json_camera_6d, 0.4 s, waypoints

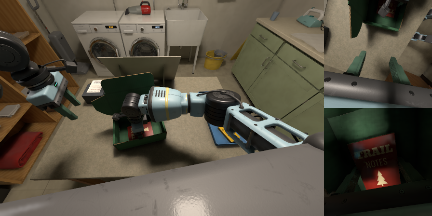R -114 119 617, -1 63 78, -25 -75 60, 85. L -305 5 417, 14 60 78, 26 74 -62, 54. Base. Head -10 52. Camera 576, 0 -62 -78
{"right": {"position": [-0.114, 0.119, 0.617], "rotation": [-0.967, 0.195, -0.164, -0.255, -0.755, 0.605], "gripper": 0.085}, "left": {"position": [-0.305, 0.005, 0.417], "rotation": [0.956, -0.289, 0.056, 0.260, 0.743, -0.617], "gripper": 0.054}, "base": [0.000, 0.000, 0.000], "head": [-0.178, 0.900]}

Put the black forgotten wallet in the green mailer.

{"right": {"position": [-0.114, 0.119, 0.617], "rotation": [-0.967, 0.195, -0.164, -0.255, -0.754, 0.605], "gripper": 0.099}, "left": {"position": [-0.305, 0.005, 0.417], "rotation": [0.956, -0.288, 0.056, 0.260, 0.743, -0.617], "gripper": 0.054}, "base": [0.000, 0.000, 0.000], "head": [-0.176, 0.899]}
